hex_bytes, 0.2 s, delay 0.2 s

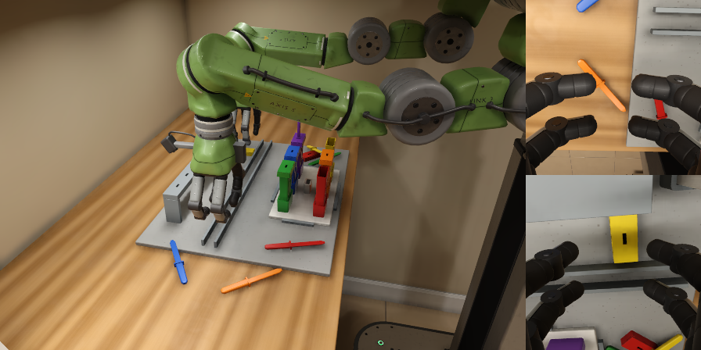R -50 474 1074, 1 100 0, 29 0 96, 52, tips 18 -34 146, 18 34 146, -18 33 146, -18 -34 146. L -76 411 602, 0 100 0, 24 0 97, 24, tips 18 20 131, 18 -20 130, -18 -20 130, -18 20 131. Base. Camera 549, 0 49 87, 100 0 0

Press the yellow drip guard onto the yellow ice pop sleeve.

80580A81180080080095B800800800800800800800800800800800800800800800800800800CF5800800800800800800800800800800800800800800800
